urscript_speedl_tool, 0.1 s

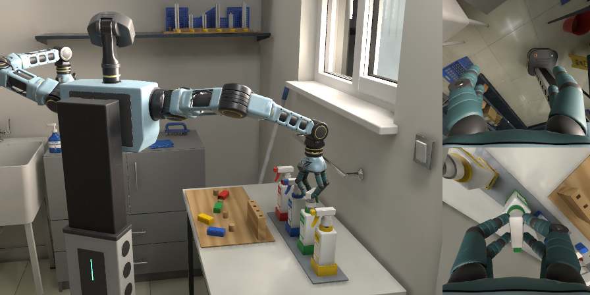R 308 608 1528, 0 100 0, -77 0 63, 16, tips 18 -16 130, 19 16 130, -19 17 130, -19 -15 130. L -688 404 2080, 0 100 0, 95 0 -31, 112, tips 19 66 131, 19 -66 131, -19 -66 131, -19 66 131. Base. Camera 840, 0 28 96, 100 0 0

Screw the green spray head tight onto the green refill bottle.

speedl(in_tool([0.001, 0.003, -0.004, 0.00, -0.02, 1.53]), a=5) # right
rq_move(252) # right
set_thumb([0.000, 0.000, 0.000]) # right
set_index([0.000, 0.000, 0.000]) # right
set_middle([0.000, 0.000, 0.000]) # right
set_ring([0.000, 0.000, 0.000]) # right
speedl(in_tool([0.000, 0.000, 0.000, 0.00, 0.00, 0.00]), a=5) # left
rq_move(0) # left
set_thumb([0.000, 0.000, 0.000]) # left
set_index([0.000, 0.000, 0.000]) # left
set_middle([0.000, 0.000, 0.000]) # left
set_ring([0.000, 0.000, 0.000]) # left
set_base([0.000, 0.000, 0.00])
